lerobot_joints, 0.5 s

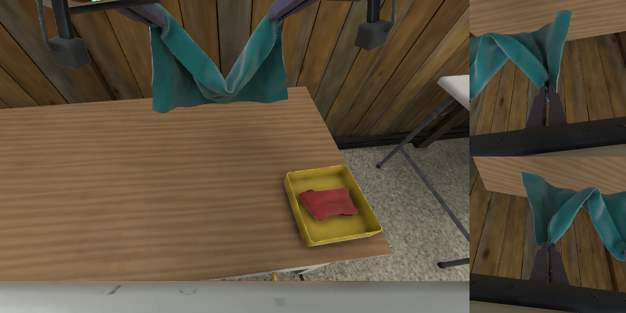R joints 87 37 -60 113 56 -81 57, 579 -79 1201, 76 30 -58, -29 95 12, 5. L joints 109 47 -84 122 60 -80 79, 552 144 1201, 81 -10 -58, 4 99 -12, 6. Torso joints 392. Base. Head 0 55. Camera 142 0 1351, 58 0 -81, 0 -100 0
{"right_j1.pos": 87.1, "right_j2.pos": 37.1, "right_j3.pos": -60.3, "right_j4.pos": 113.4, "right_j5.pos": 56.2, "right_j6.pos": -81.4, "right_j7.pos": 57.2, "right_grip.pos": 4, "left_j1.pos": 109.2, "left_j2.pos": 46.7, "left_j3.pos": -84.0, "left_j4.pos": 122.2, "left_j5.pos": 60.4, "left_j6.pos": -80.5, "left_j7.pos": 79.4, "left_grip.pos": 5, "t1.pos": 392.2, "forward.pos": 0.0, "left.pos": 0.0, "turn_left.pos": 0.0, "pan.pos": 0.0, "tilt.pos": 54.5}

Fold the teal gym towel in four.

{"right_j1.pos": 87.4, "right_j2.pos": 37.3, "right_j3.pos": -60.4, "right_j4.pos": 113.5, "right_j5.pos": 56.5, "right_j6.pos": -81.1, "right_j7.pos": 57.3, "right_grip.pos": 3, "left_j1.pos": 109.4, "left_j2.pos": 46.9, "left_j3.pos": -83.8, "left_j4.pos": 122.3, "left_j5.pos": 60.6, "left_j6.pos": -80.6, "left_j7.pos": 79.3, "left_grip.pos": 3, "t1.pos": 392.5, "forward.pos": 0.1, "left.pos": 0.0, "turn_left.pos": 0.0, "pan.pos": 0.0, "tilt.pos": 54.6}
